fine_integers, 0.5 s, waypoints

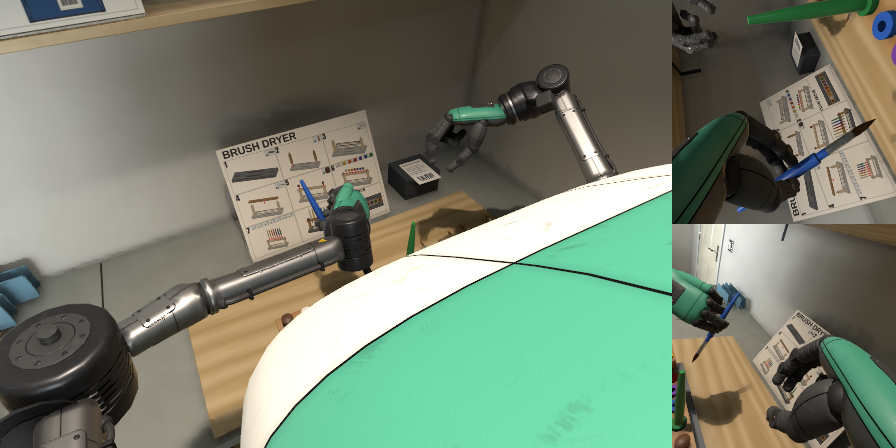R 554 -360 331, 0 47 -88, 71 63 33, 23, tips 15 28 124, 24 65 126, 7 66 126, -10 40 66, -21 39 59. L 564 -110 277, 78 32 -53, -37 93 1, 8, tips 15 -33 125, 24 -56 126, 6 -56 125, -10 -43 56, -22 -42 51. Base. Camera 41 96 763, 69 -30 -66, -43 -90 -5
55391,-35973,33057,-10991,-26638,-6629,2282,1457,2780,12448,2365,6534,12560,660,6589,12566,-964,4015,6553,-2146,3856,5933,56450,-10952,27681,-3985,21058,2293,799,1452,-3319,12488,2351,-5635,12558,639,-5601,12497,-992,-4281,5597,-2201,-4225,5095,0,0,0

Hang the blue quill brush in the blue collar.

55420,-35935,33035,-10994,-26642,-6623,2273,1464,2720,12450,2364,6540,12559,662,6580,12567,-970,4059,6527,-2100,3836,5889,49971,-17588,30709,618,17394,-405,0,1654,-5111,11906,2196,-4844,12270,605,-4911,12197,-1003,-4306,5594,-2166,-4225,5084,1,-1,-1
